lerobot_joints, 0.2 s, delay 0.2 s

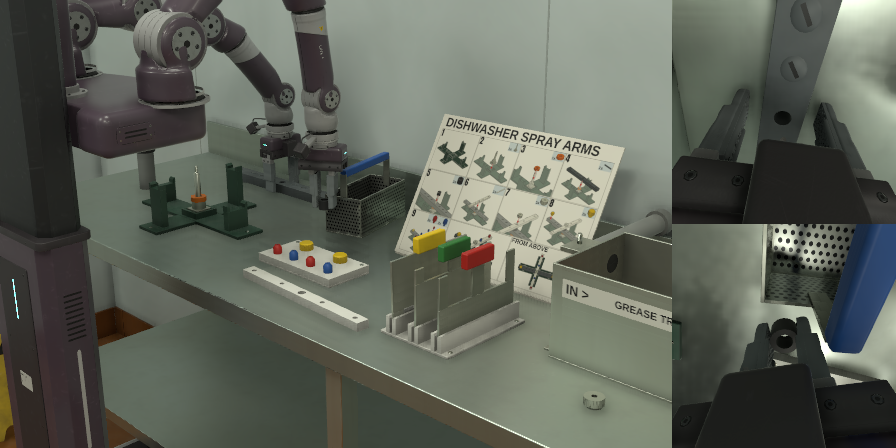R joints 2 43 37 91 -1 8 -31, 408 -204 862, 0 0 -100, 49 -87 1, 25. L joints -6 84 10 46 0 39 -84, 573 132 798, 0 -1 -100, -100 0 0, 65. Torso joints 816. Base. Camera -941 -1704 1494, 64 70 -32, 73 -68 -2
{"right_j1.pos": 2.4, "right_j2.pos": 42.7, "right_j3.pos": 37.4, "right_j4.pos": 91.2, "right_j5.pos": -1.5, "right_j6.pos": 8.2, "right_j7.pos": -30.6, "right_grip.pos": 26, "left_j1.pos": -6.3, "left_j2.pos": 84.1, "left_j3.pos": 10.2, "left_j4.pos": 46.0, "left_j5.pos": 0.5, "left_j6.pos": 39.5, "left_j7.pos": -84.3, "left_grip.pos": 69, "t1.pos": 816.2, "forward.pos": 0.0, "left.pos": 0.0, "turn_left.pos": 0.0}

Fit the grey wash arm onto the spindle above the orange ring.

{"right_j1.pos": 2.4, "right_j2.pos": 42.7, "right_j3.pos": 37.4, "right_j4.pos": 91.2, "right_j5.pos": -1.4, "right_j6.pos": 8.3, "right_j7.pos": -30.6, "right_grip.pos": 16, "left_j1.pos": -6.2, "left_j2.pos": 84.6, "left_j3.pos": 10.0, "left_j4.pos": 45.6, "left_j5.pos": 0.4, "left_j6.pos": 39.5, "left_j7.pos": -84.3, "left_grip.pos": 26, "t1.pos": 816.2, "forward.pos": -0.1, "left.pos": -0.1, "turn_left.pos": 0.0}
